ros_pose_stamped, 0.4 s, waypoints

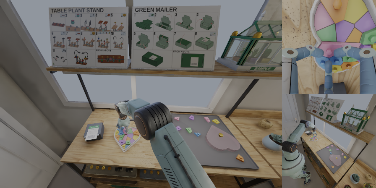R 508 372 40, 0 0 -100, -89 45 0, 25, tips 0 -21 132, 18 9 132, -18 9 132. Base. Camera 57 216 722, 81 5 -58, 6 -100 0
pose: {position: {x: 0.5080, y: 0.3722, z: 0.0397}, orientation: {x: 0.522, y: -0.853, z: 0.001, w: 0.001}}
gripper: {position: 0.0250}
thumb: {thumb_x: 0.0000, thumb_y: -0.0210, thumb_z: 0.1318}
index: {index_x: 0.0178, index_y: 0.0094, index_z: 0.1319}
middle: {middle_x: -0.0181, middle_y: 0.0092, middle_z: 0.1319}
base: {forward: 0.0000, left: 0.0000, turn_left: 0.000}

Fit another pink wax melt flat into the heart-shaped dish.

pose: {position: {x: 0.5286, y: 0.3102, z: 0.0704}, orientation: {x: 0.500, y: -0.866, z: 0.004, w: 0.001}}
gripper: {position: 0.0315}
thumb: {thumb_x: 0.0000, thumb_y: -0.0234, thumb_z: 0.1323}
index: {index_x: 0.0206, index_y: 0.0115, index_z: 0.1324}
middle: {middle_x: -0.0208, middle_y: 0.0113, middle_z: 0.1324}
base: {forward: 0.0000, left: -0.0002, turn_left: 0.000}
